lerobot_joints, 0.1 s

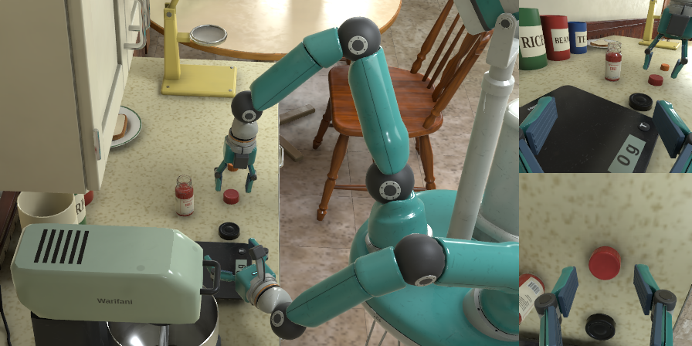R joints 50 -3 123 -21 39 -88, 256 -501 45, 6 -9 -99, -77 63 -11, 60. L joints -30 69 80 92 63 38, 446 -314 86, -22 -98 -3, -98 22 0, 96. Torso joints 532. Camera 1358 641 1362, -56 -54 -63, -72 70 4
{"right_j1.pos": 50.4, "right_j2.pos": -2.8, "right_j3.pos": 123.0, "right_j4.pos": -20.8, "right_j5.pos": 39.3, "right_j6.pos": -88.2, "right_grip.pos": 62, "left_j1.pos": -29.9, "left_j2.pos": 69.3, "left_j3.pos": 79.7, "left_j4.pos": 92.3, "left_j5.pos": 63.2, "left_j6.pos": 38.2, "left_grip.pos": 100, "t1.pos": 532.4}

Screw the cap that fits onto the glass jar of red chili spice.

{"right_j1.pos": 51.4, "right_j2.pos": 2.6, "right_j3.pos": 118.5, "right_j4.pos": -18.0, "right_j5.pos": 44.0, "right_j6.pos": -91.0, "right_grip.pos": 62, "left_j1.pos": -29.9, "left_j2.pos": 69.3, "left_j3.pos": 79.7, "left_j4.pos": 92.3, "left_j5.pos": 63.3, "left_j6.pos": 38.2, "left_grip.pos": 100, "t1.pos": 532.5}
